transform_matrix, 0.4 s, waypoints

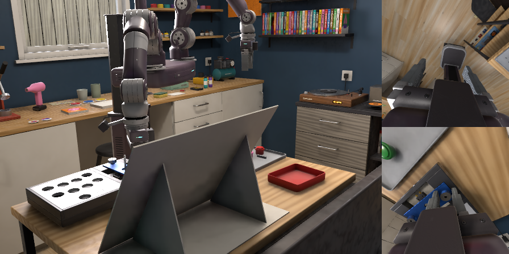R 254 -675 886, 1 0 -100, 58 -81 1, 32. L 379 190 1087, 0 0 -100, 0 -100 0, 94. Base. Camera 736 -1547 1263, -34 91 -25, 94 34 -3
right matrix: 0.813 0.582 0.007 0.254 0.582 -0.813 -0.004 -0.675 0.003 0.007 -1.000 0.886; gripper: 0.032
left matrix: 1.000 0.000 -0.002 0.379 0.000 -1.000 0.002 0.190 -0.002 -0.002 -1.000 1.087; gripper: 0.094
base: 0.000 0.000 0.000

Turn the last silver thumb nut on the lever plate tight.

right matrix: 0.712 0.702 0.001 0.254 0.702 -0.712 -0.009 -0.676 -0.005 0.007 -1.000 0.887; gripper: 0.000
